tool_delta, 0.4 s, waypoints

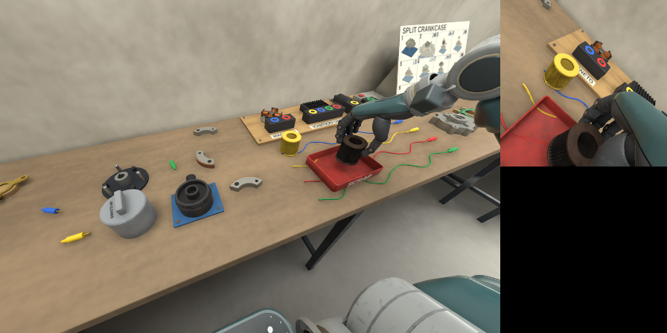R 257 266 340, 0 100 0, -54 0 84, 49, tips 15 17 124, 21 81 125, 4 81 125, -13 74 121, -28 77 109. Base. Head -20 45. Camera 351, 0 71 71, 100 0 0

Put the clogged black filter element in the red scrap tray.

R501500533500500500485t501514498i500491499m500495499r500500499l500500500 B500500500
